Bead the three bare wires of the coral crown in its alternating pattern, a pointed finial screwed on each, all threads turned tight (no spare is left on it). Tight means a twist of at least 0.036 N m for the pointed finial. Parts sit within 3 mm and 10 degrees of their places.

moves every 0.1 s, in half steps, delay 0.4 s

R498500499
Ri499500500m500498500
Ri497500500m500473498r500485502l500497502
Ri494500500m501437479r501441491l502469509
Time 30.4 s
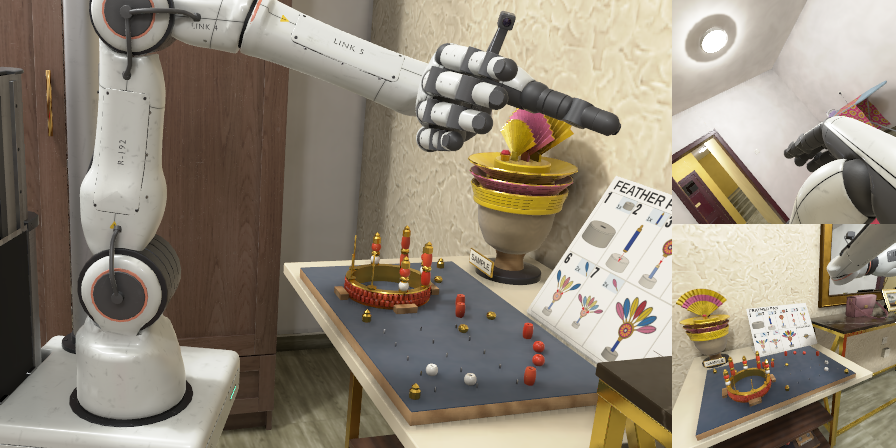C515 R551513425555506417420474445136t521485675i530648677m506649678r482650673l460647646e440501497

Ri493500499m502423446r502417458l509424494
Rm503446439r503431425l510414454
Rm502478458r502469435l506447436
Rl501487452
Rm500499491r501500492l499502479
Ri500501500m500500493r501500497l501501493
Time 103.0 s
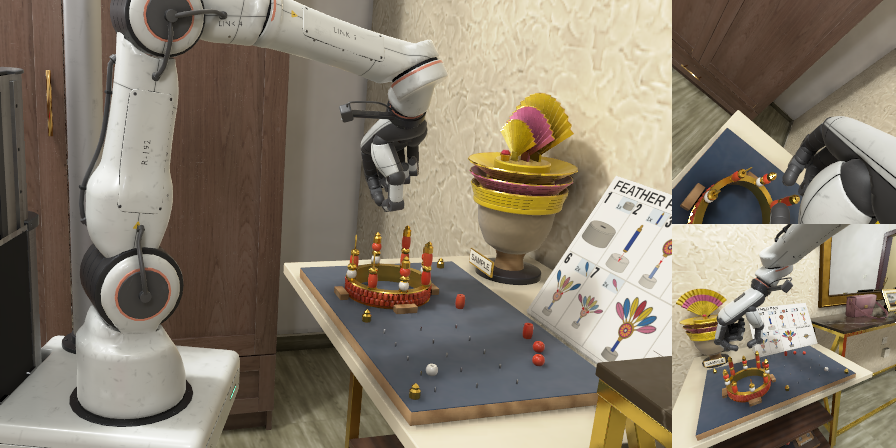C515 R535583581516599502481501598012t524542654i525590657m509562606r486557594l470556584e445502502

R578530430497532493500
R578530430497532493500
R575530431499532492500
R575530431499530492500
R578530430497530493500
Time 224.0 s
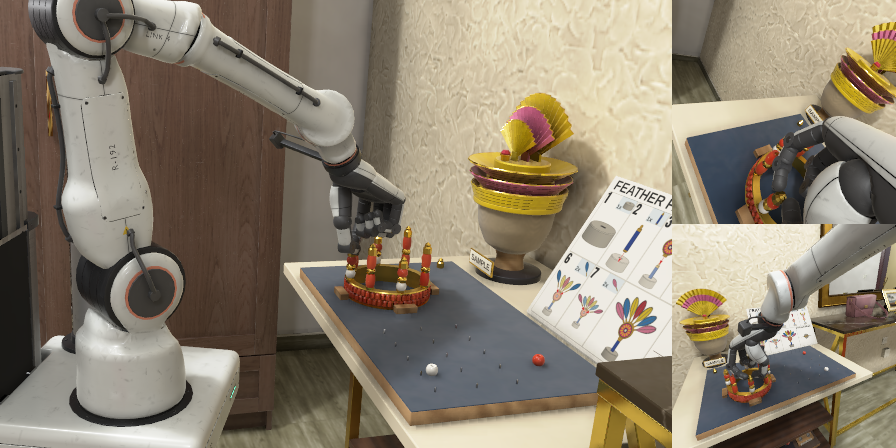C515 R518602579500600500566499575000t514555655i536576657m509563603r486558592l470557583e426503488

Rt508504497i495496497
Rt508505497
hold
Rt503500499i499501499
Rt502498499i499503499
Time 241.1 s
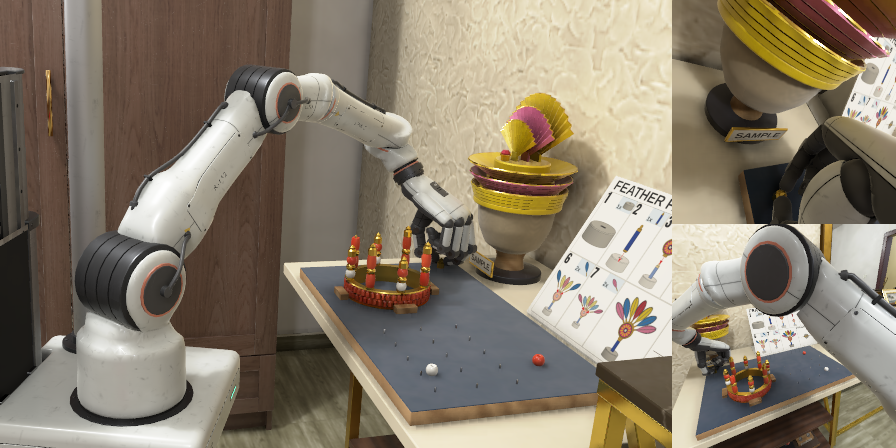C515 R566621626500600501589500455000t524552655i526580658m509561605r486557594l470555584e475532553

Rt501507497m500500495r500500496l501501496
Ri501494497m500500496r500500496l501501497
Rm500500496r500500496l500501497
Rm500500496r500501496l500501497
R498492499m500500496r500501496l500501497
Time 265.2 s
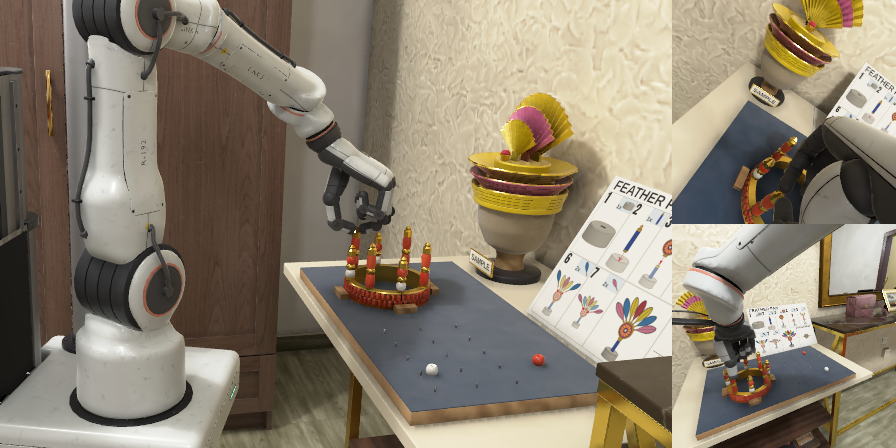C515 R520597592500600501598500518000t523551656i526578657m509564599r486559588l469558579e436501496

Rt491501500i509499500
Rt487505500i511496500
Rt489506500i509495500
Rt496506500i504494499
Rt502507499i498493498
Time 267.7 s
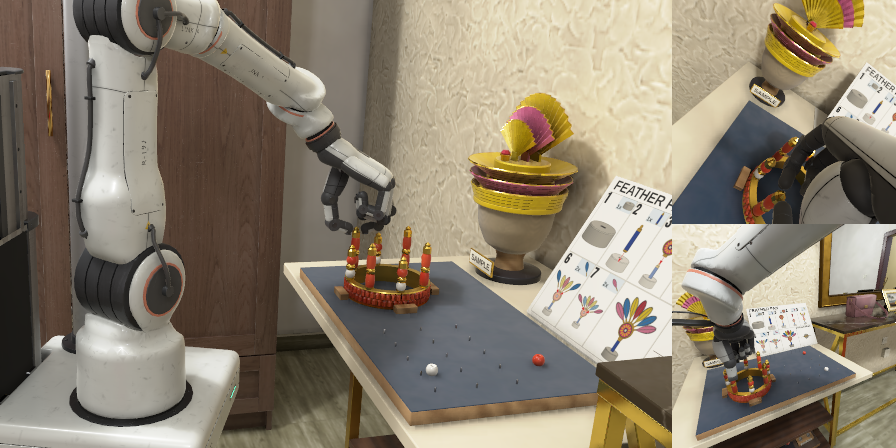C515 R520597592500600501598500518004t518547655i533582658m509564599r486559588l469558579e436501496

Rt506507499i495493498
Rt505503499i496495498
Ri496496497
Rt506503498i496496497
Rt507503498i495496497
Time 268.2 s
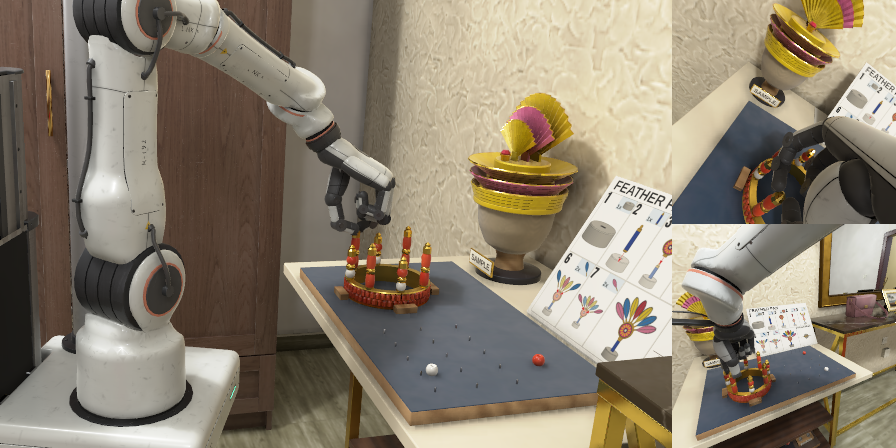C515 R520597592500600501598500518000t514555655i536575658m509564599r486559588l469558579e436501496

Rt508503498i495496497
Rt509503497i496496496
Rt508504497i496495496
Rt507505497
hold
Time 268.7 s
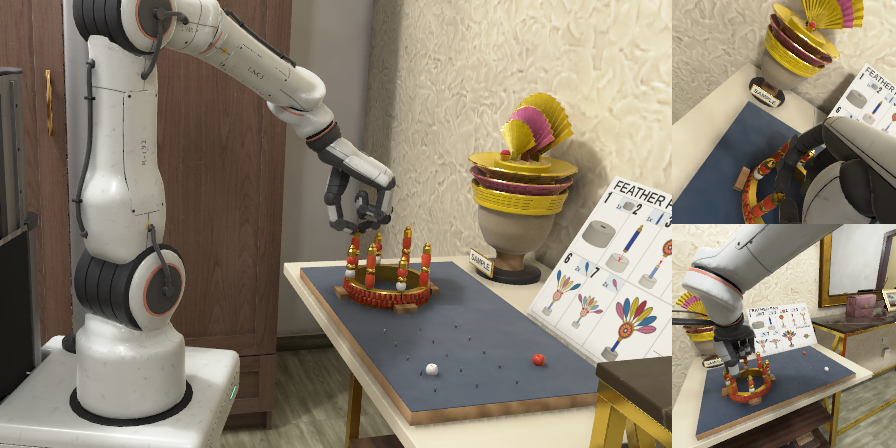C515 R520597592500600501598500518000t518552656i531578659m509564599r486559588l469558579e436501496

Rt502498500i499502500
Rt501495500i499505500
Rt500495500i500505500
Rt495497500i505503500
Rt490502500i510498500
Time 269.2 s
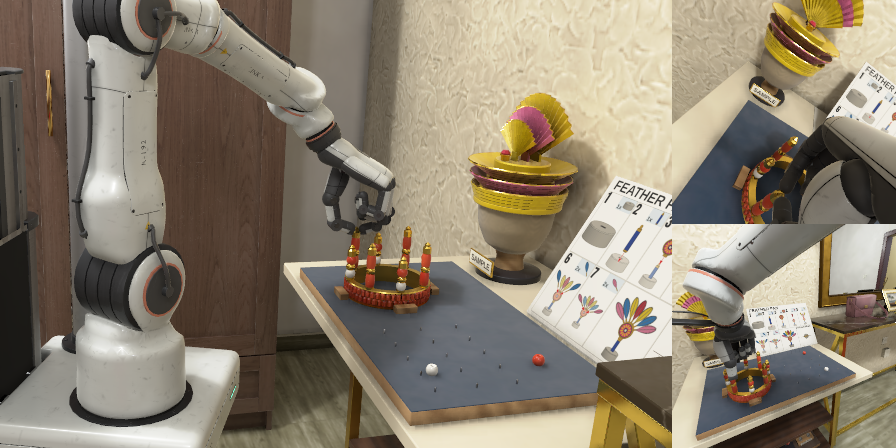C515 R520597592500600501598500518000t524550655i526579657m509564599r486559588l469558579e436501496

Rt487506500i511495500
Rt491507500i508494500
Rt497506499i502494499
Rt503507498i497493498
Rt506507498i495493498
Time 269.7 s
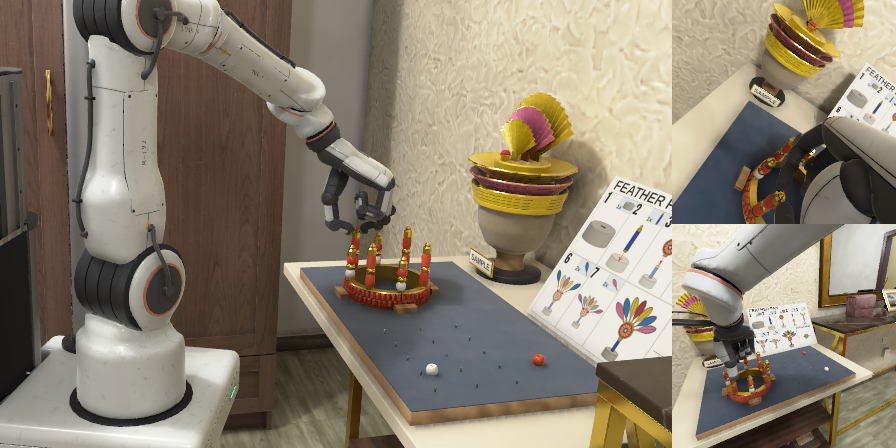C515 R520597592500600501598500518004t517547655i533582657m509564599r486559588l469558579e436501496

Rt506504499
Ri496496498
Rt506502499i496496497
Rt507502498i495496496
Rt508502498i495496496
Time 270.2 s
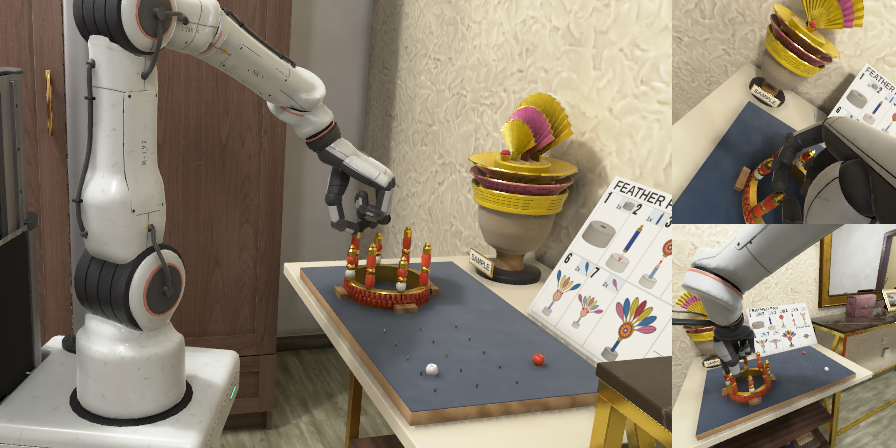C515 R520597592500600501598500518000t513556655i536575658m509564599r486559588l469558579e436501496

Rt509503498i495496497
Rt508504498i496495497
Rt507505498i497495497
hold
Rt503499499i499501499
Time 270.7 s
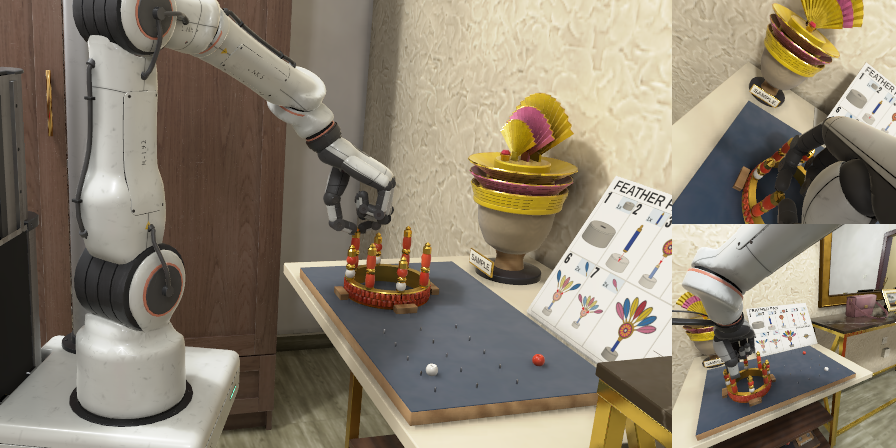C515 R520597592500600501598500518000t518552655i531578658m509564599r486559588l469558579e436501496

Rt502496499i499504499
Rt501495500i499505500
Rt497496500i502504500
Rt491500500i507500500
Rt488504500i511496500
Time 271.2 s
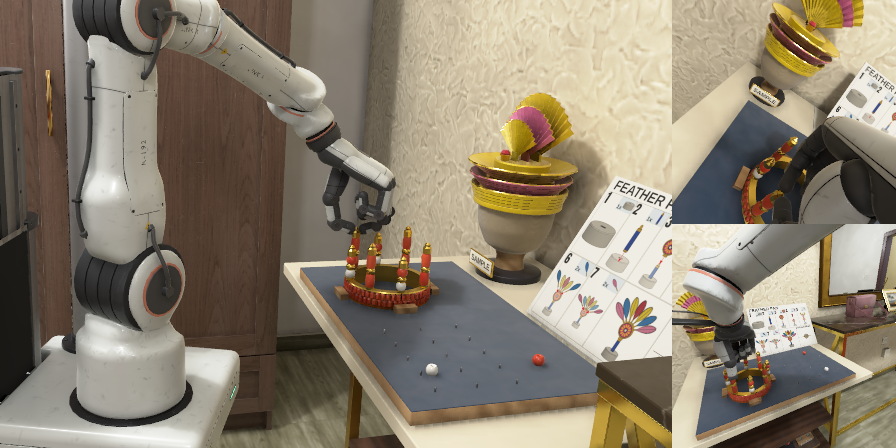C515 R520597592500600501598500518001t525550655i526580657m509564599r486559588l469558579e436501496

Rt489506500i510494500
Rt495506500i505494500
Rt501507499i499494499
Rt505507499i495493498
Rt506505499
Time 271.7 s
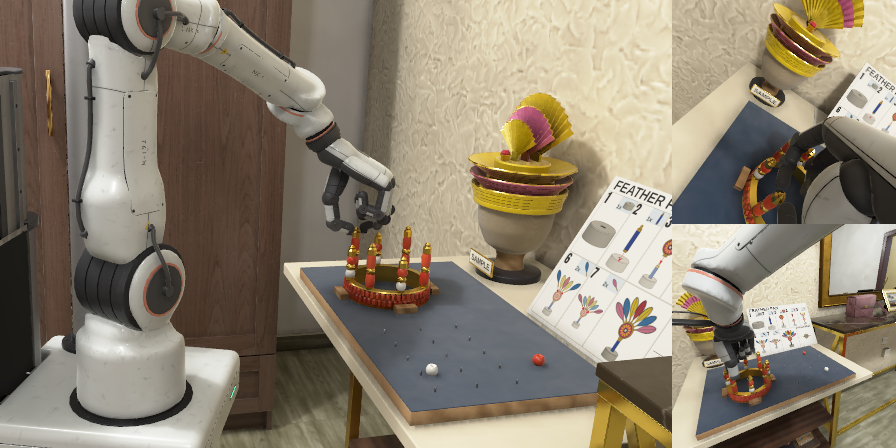C515 R520597592500600501598500518002t515549655i535581657m509564599r486559588l469558579e436501496

R500500497i496495498
Rt505503498i496496497
Rt507503498i496496497
Rt508503498i496496497
Rt508503498i495496497
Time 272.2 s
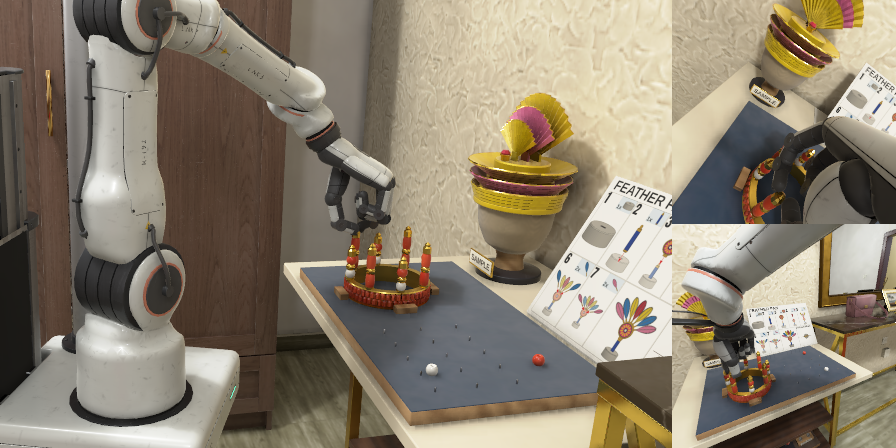C515 R520597592500600501598500518000t514555655i536576658m509564599r486559588l469558579e436501496

Rt509504497i495496496
Rt508505497i496495496
Rt506505497i498495497
Rt503500500i498500500
Rt502497500i499503500
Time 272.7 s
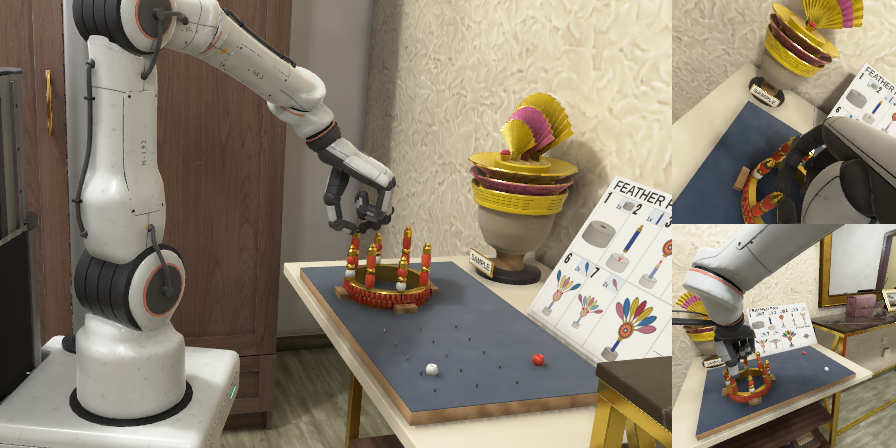C515 R520597592500600501598500518000t519551656i530578658m509564599r486559588l469558579e436501496

Rt502495500i499505500
Rt499496500i501505500
Rt494499500i506502500
Rt489503500i510498500
Rt488506500i511494500
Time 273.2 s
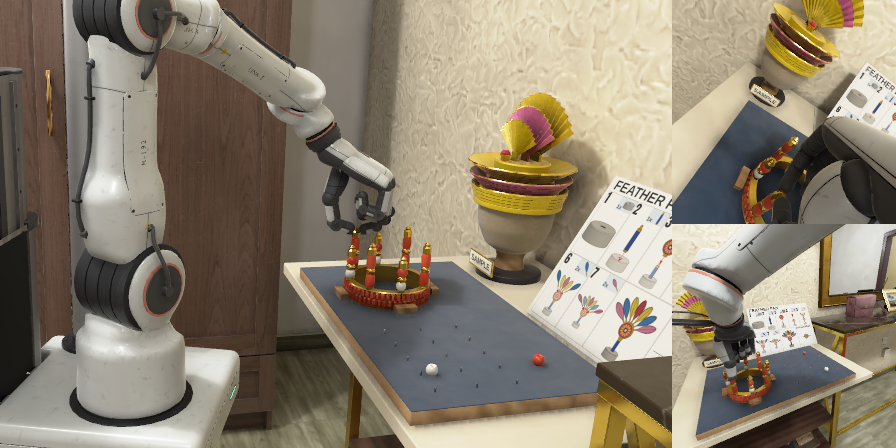C515 R520597592500600501598500518001t525549655i526580657m509564599r486559588l469558579e436501496

Rt492506499i507494499
Rt499506499i501494499
Rt504507499i496493498
Rt506507499i495493498
Rt505504499i496495498
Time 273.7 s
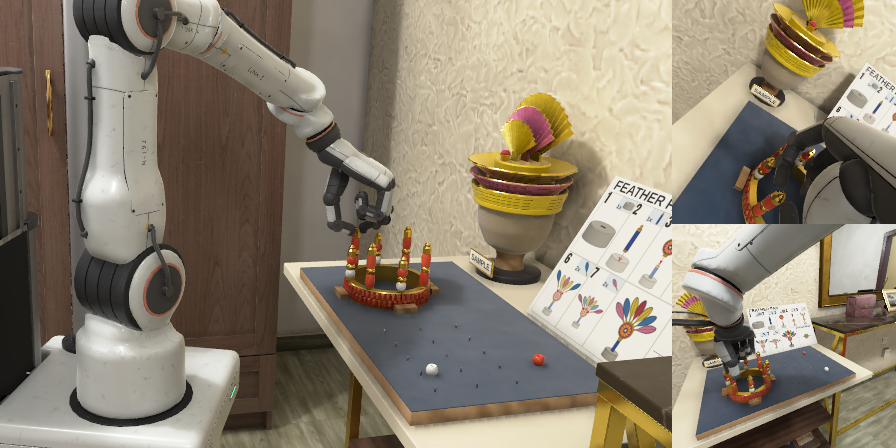C515 R520597592500600501598500518000t512551655i538578657m509564599r486559588l469558579e436501496

Rt505503499
Rt506502498i496496497
Rt507502498i495496497
Rt508503498i495496497
Rt509503498i495496497
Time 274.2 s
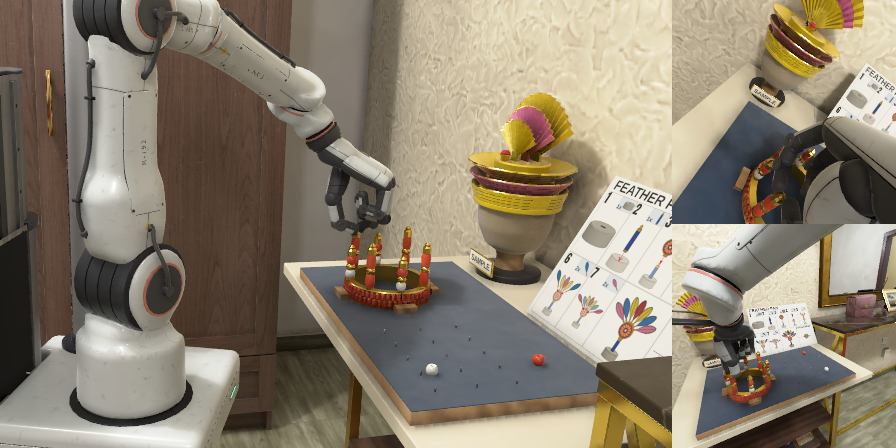C515 R520597592500600501598500518000t514555655i536576658m509564599r486559588l469558579e436501496

Rt509504498i495496497
Rt509505497
hold
Rt504498499i499502499
Rt503495499i499505499
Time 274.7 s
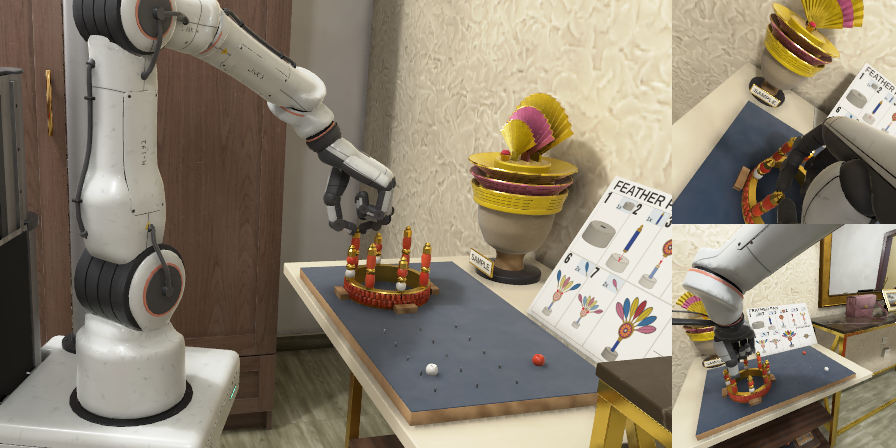C515 R520597592500600501598500518000t520551655i528578658m509564599r486559588l469558579e436501496

Ri500505500
Rt496497500i503503500
Rt491501500i509499500
Rt487505500i511496500
Rt489506500i509494500
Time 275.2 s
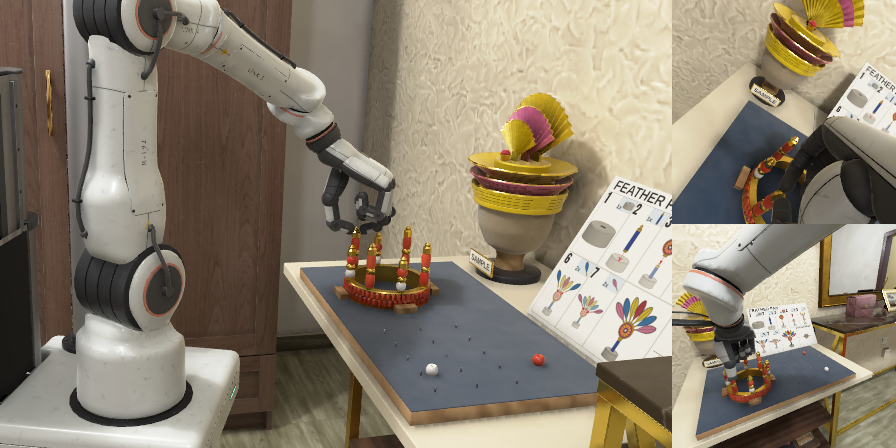C515 R520597592500600501598500518005t525547654i526582657m509564599r486559588l469558579e436501496

Rt496506500i504494500
Rt502507500i498493499
Rt506507499i495493498
Rt506505499
Ri496495498
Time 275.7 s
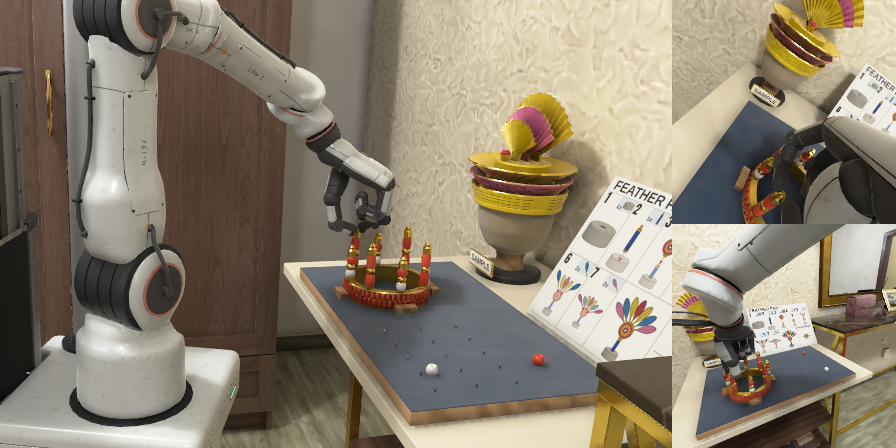C515 R520597592500600501598500518000t511552655i539577657m509564599r486559588l469558579e436501496

Rt506502499i496496497
Rt507502499i495496497
Rt508501498i495496496
Rt509501498i495496497
Rt510502498i496496497
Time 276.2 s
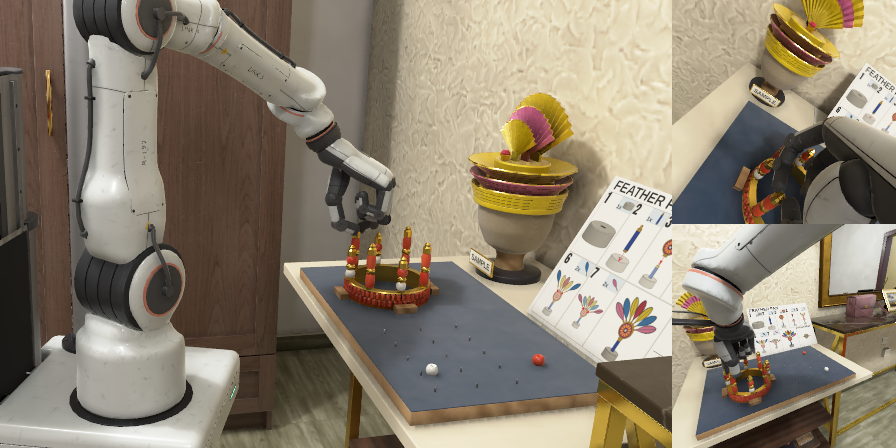C515 R520597592500600501598500518000t514556655i536576658m509564599r486559588l469558579e436501496

Rt509503498i496497498
Rt508503498i498497498
R499498502500500500500t506502498
Rt504498500i500502500
Rt503493501i499507501
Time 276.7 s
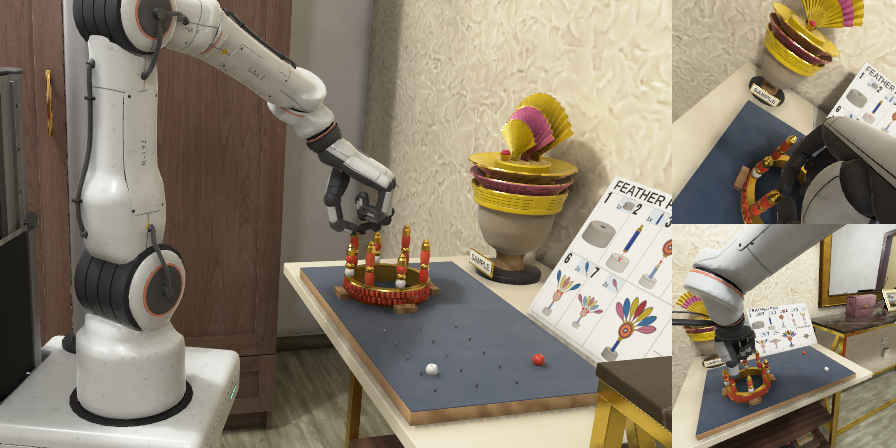C515 R520597591500600501598500518000t519553654i527576657m509564599r486559588l469558579e436501496

Rt503492501i499508501
R499498502
Rt500497500
Rt499499500i501501500
hold
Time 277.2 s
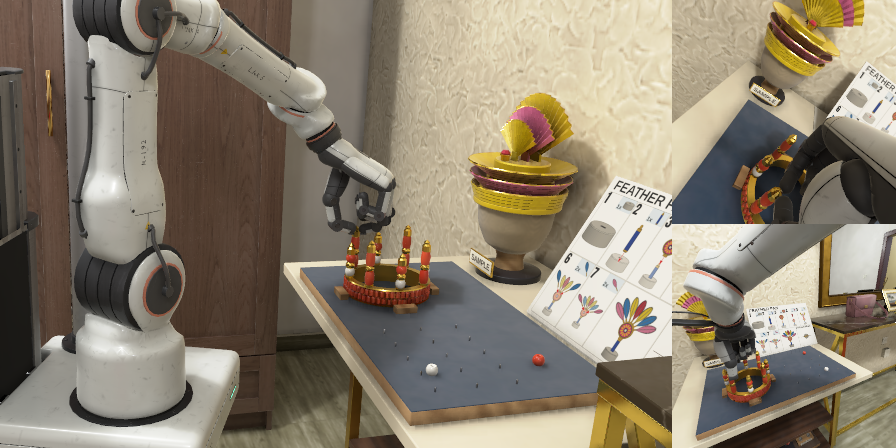C515 R520597592500600501598500518003t525548654i526582657m509564599r486559588l469558579e436501496

Rt500501500i500501500m500500501
Ri499502500m499499505r500500503l500499502
Rt500502500m499498506
Rr500500503l500500502
R499498502r500499502l501500502
R499500504498500499500t500501500i500498499r500498503l501498503
Rt500505501i500495500l501498503
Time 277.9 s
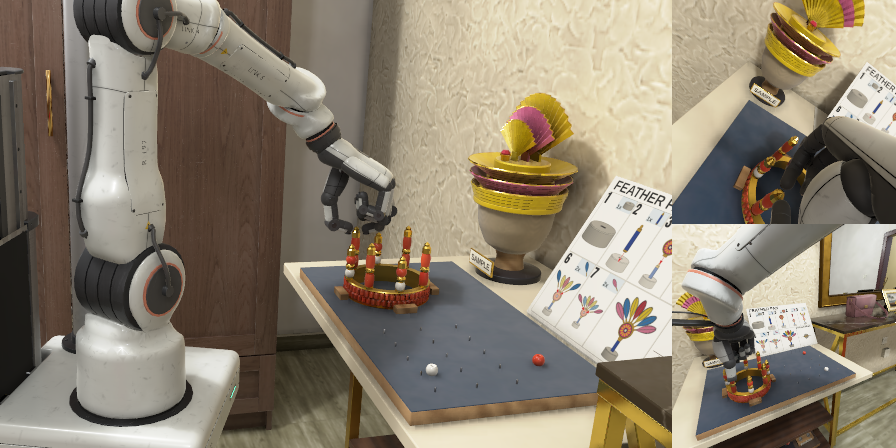C515 R520597592500600501598500518006t525546654i526585657m509563601r486559589l469558580e436501497

Rt500504500i500495500
Rt500504500i501495500
Rt500499500i501494500
hold
Rt500501499i500499499
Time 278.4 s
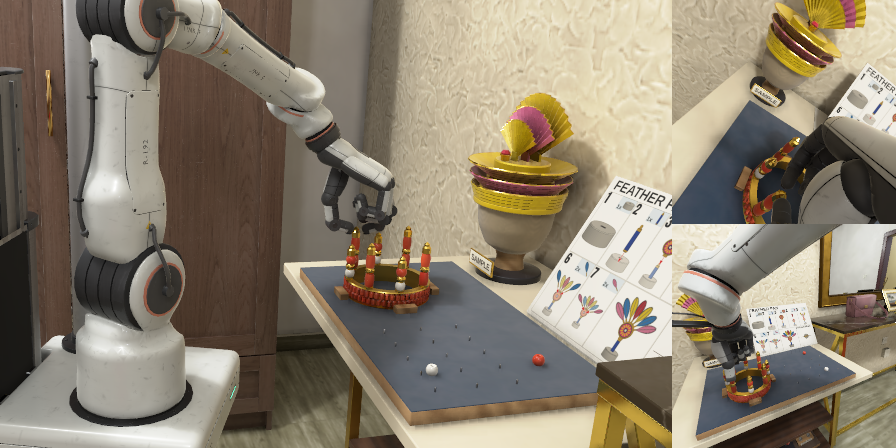C515 R520598593500600500598500518002t525549655i526584657m509561605r486557594l469556584e437501497

Rt500505498i500497497m500500498r500501498l501500498
Rm500501497r500501497l501501497
Rt500505498i500495498m500500496r500500496l501501496
Rt501506498m500500496r500500496l500501497
Ri501494497m500500496r500501496l500500497
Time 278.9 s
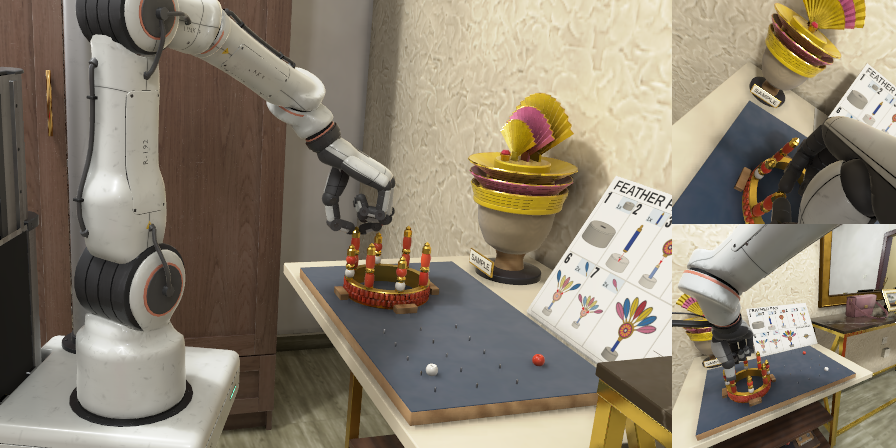C515 R520597593500600500598500518000t525550655i526579657m509561605r486557594l470555585e437501497

Rt501507497m500500496r500501496l500501497
Rm500500496r500501496l500501497
R500498497500512500500m500500496r500501496l501501497
R500498497500524500500m500500496r499501496l501501497
R500498497500532500500m500500496r499501496l500501497
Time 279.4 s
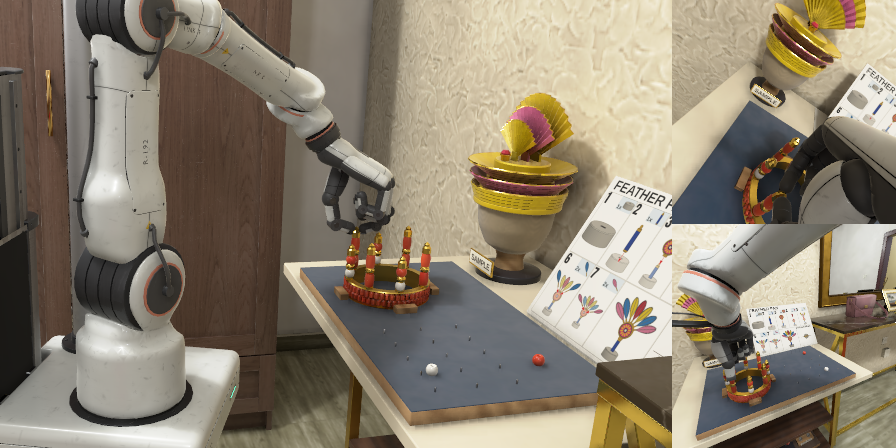C515 R520597593500600500598500518000t524550655i526579657m509562599r486558588l470557580e437501497

R500498497500534500500t501508496i501493496m500501496l500501497
R500498497500532500500t502510496i502492496m500501497r500502498l500501498
R500498497500532500500t502511495i502491495m500502498r500502498
R500498497500532500500t503512494i502490495
R500498497499534502500t503513493i502489494
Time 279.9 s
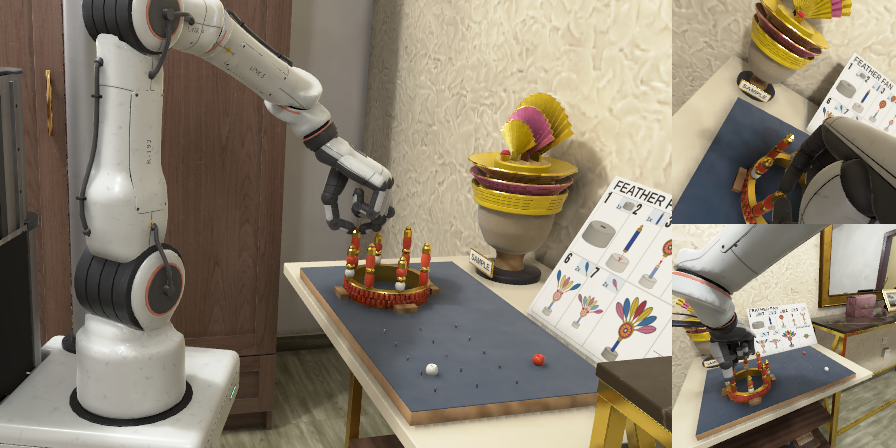C515 R519597593500600500600500500000t524550655i526579657m509562592r486559582l469559574e439501502

R500498497499534502500t504514493
R500498497500532500500m500500499
R500498497500532500500
R500498497499532502500t504513494i501491495
R500498497499532502500t504514493i501490494
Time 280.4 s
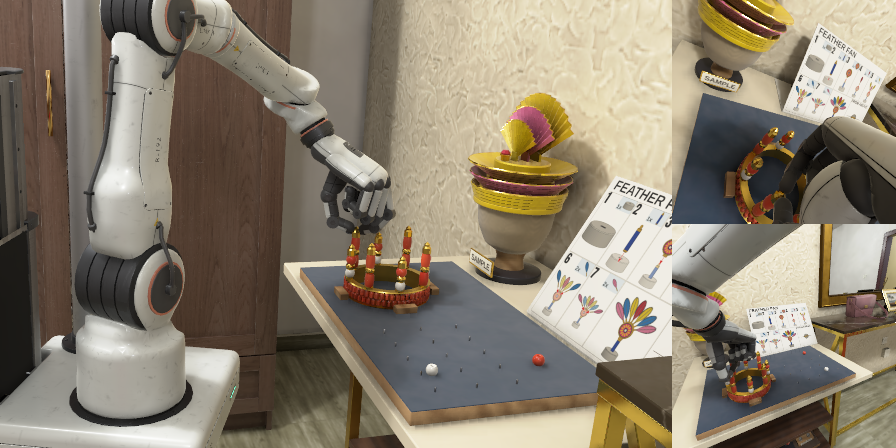C515 R519597592500600501595500469000t523550655i527578657m509564590r486561580l469560573e443502509

R500498497500532500500
R500498497500522500500
Rt505514493i502490495
R501498498499502502500
hold
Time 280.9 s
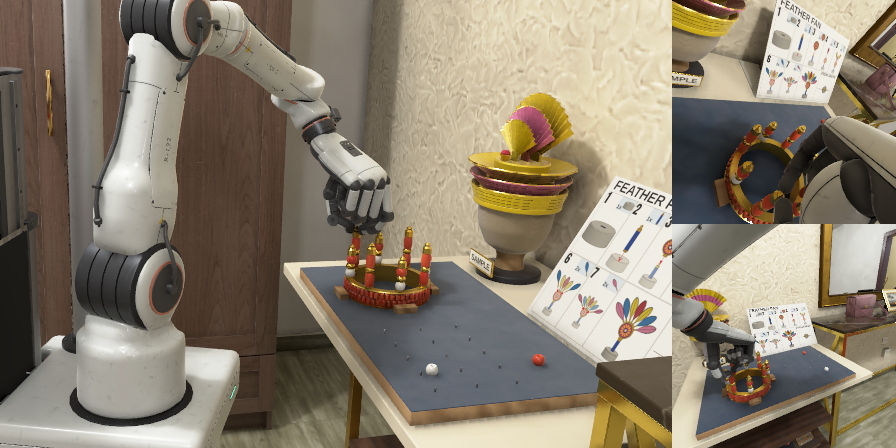C515 R519597592500600501583500445000t522550655i526578657m509564589r486561580l469560573e446504516

hold
Rt503509496i501494497
Rt500502499i500499499
Rt500499500i500501500
R500498497t500498500i500502500
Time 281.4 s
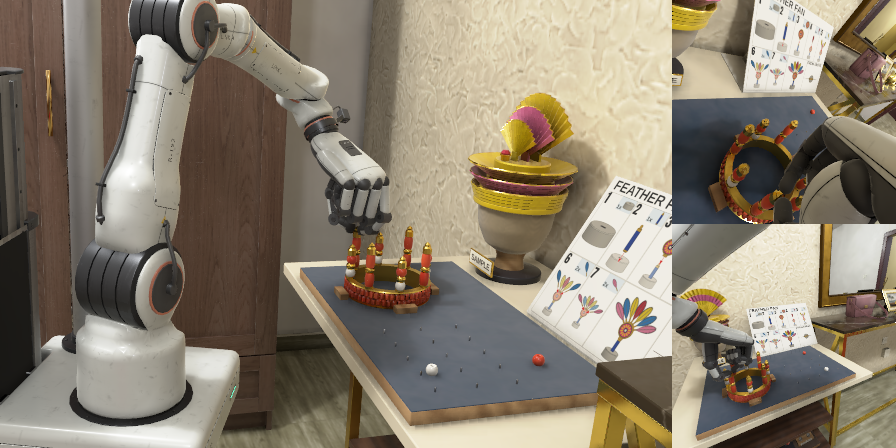C515 R519597592500600500577500437000t523550655i526578657m509564589r486561580l469560573e447505519

Rt501497500i500503500
Rt500497500i499503500
Rt501497500i499506500m500498507r500499502l501497504
Rt501499499m500497510r500497509l500498504
Rt501500499m500498512r500498506l501497508
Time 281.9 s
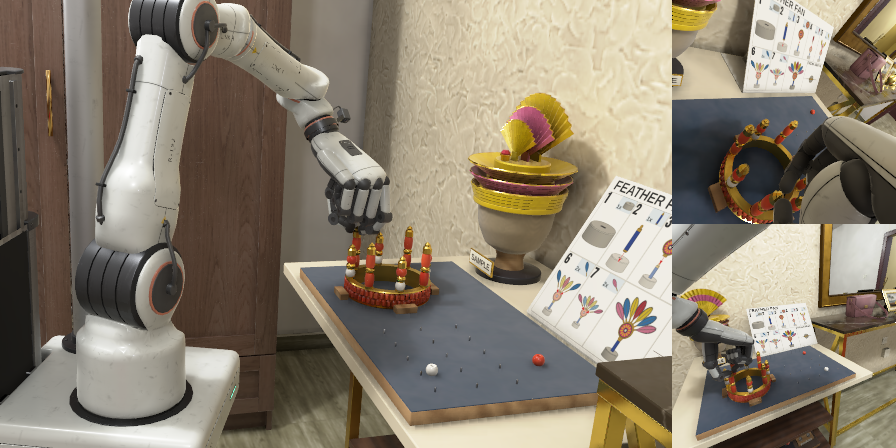C515 R519597592500600500577500437001t522549655i526579657m509564589r486561580l469560573e447505519

Rm500497506r500499504l501499504
Rt501501500m500499504r500500503
Rm500500503l500500502
Rr500500503
Rm500501502r500500503l500500502
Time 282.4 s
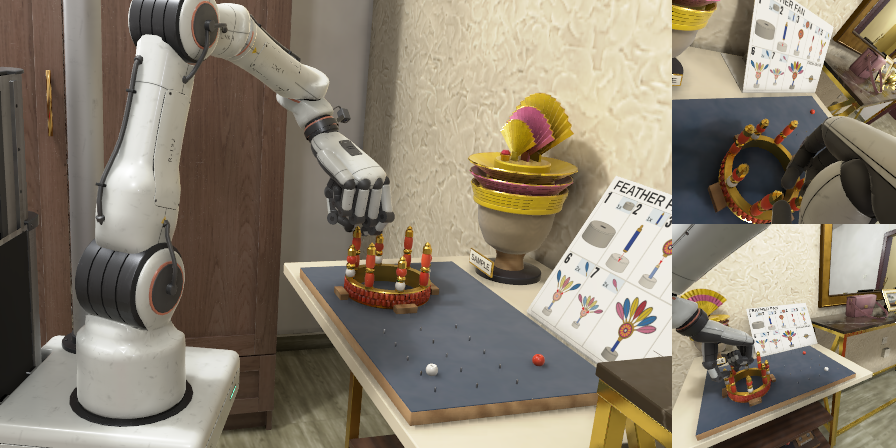C515 R519597592500600500577500437005t524546654i525586657m509560601r486558587l469556580e447505519

Rm500501502r500500503l501500503
R501498498500494500500m500501502r500500503
R503500502501482498500r500499502
R502500504501470498500
R500498503500466500500
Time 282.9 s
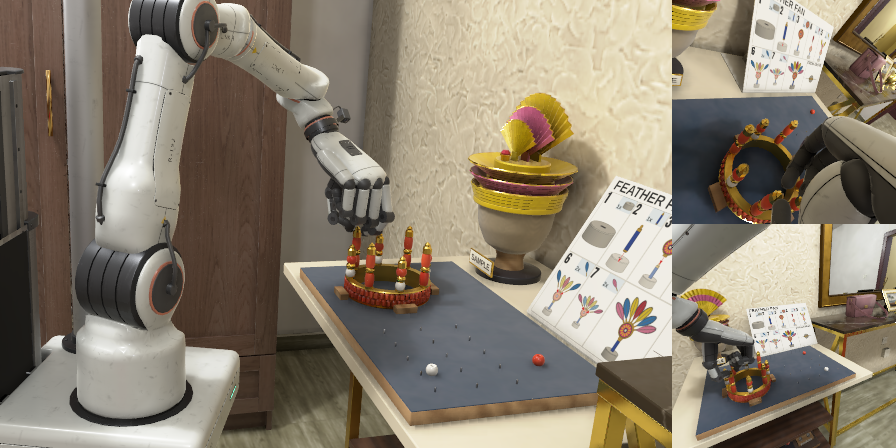C515 R519597592500600500577500437005t524547655i525586657m509561604r486558592l469556583e447505519

R501498498502466501500
R501498498503466500500
R500498497501466498500
R498498499500466500500
R501498498500466500500
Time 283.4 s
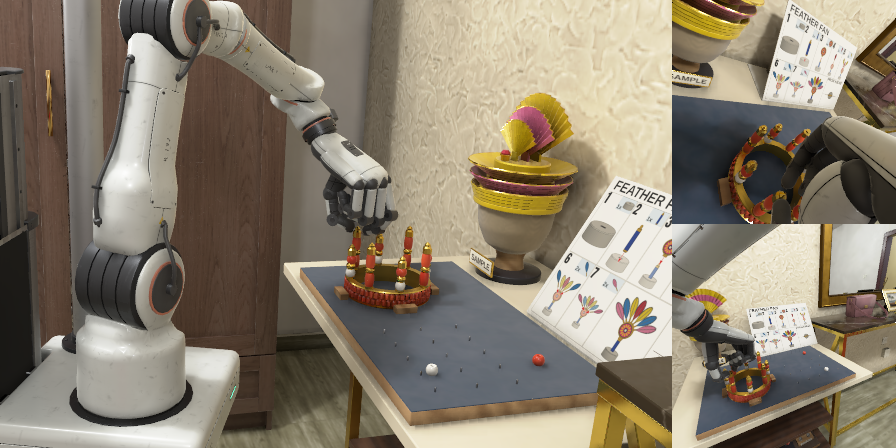C515 R519598593500600500591500458005t524547655i525586657m509561605r486557594l470556584e444503513

R501498498501466498500
R500498497503466500500
R500498497503466500500
R501496498501472498500
R501498498500484500500
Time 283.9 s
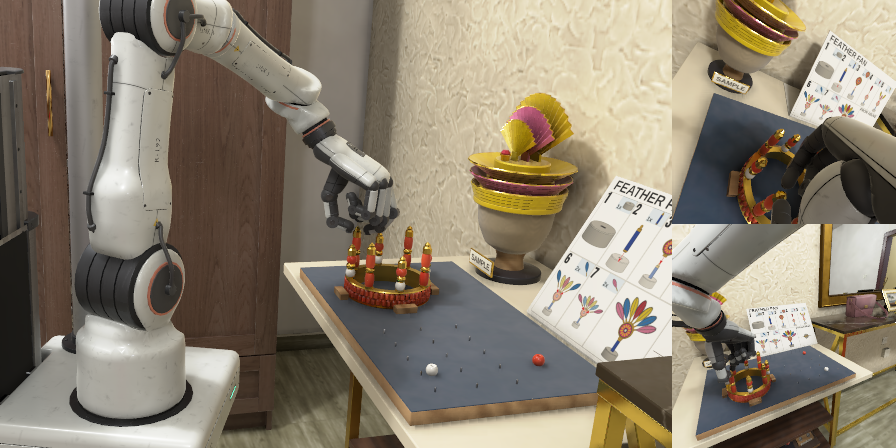C515 R520598593500600500599500486005t524547655i525586657m509561605r486557594l470556584e441502506

hold
hold
Rt500504500i500496500
Rt500505500i501495500
Ri501495500
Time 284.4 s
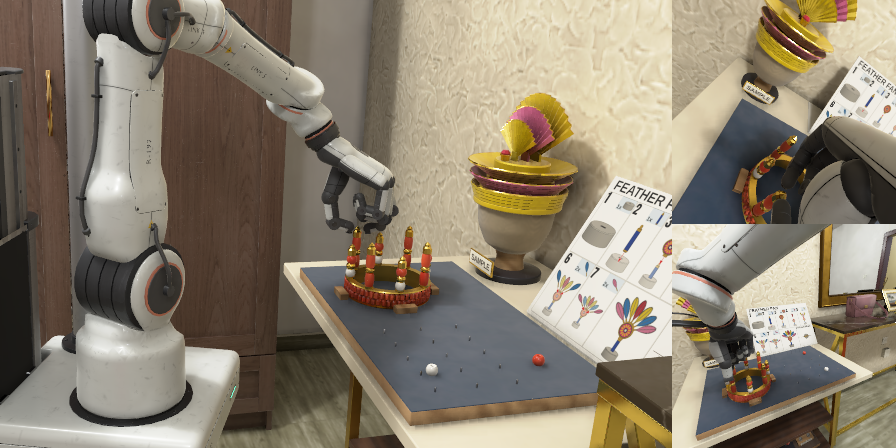C515 R520597593500600500599500510005t524547655i525586657m509561605r486557594l470556584e438501500

Rt500499500i501495500
Ri500495500
Ri500498500
Rt500504499i500497498m500501499r500500499l500500499
Rt501509496i501493495m500500496r500500496l500500496
Rt501513494i502489493m500499495l501500496
